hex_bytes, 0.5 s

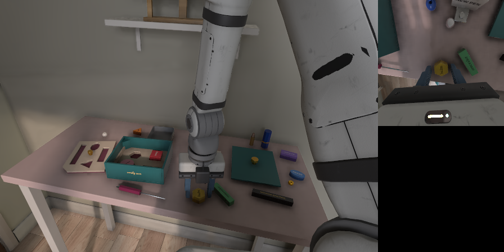R 43 444 407, 0 100 0, 100 0 5, 48. Base. Camera 468, 2 50 87, 100 -4 0

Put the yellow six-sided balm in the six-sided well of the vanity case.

800801804800800800B36800800800
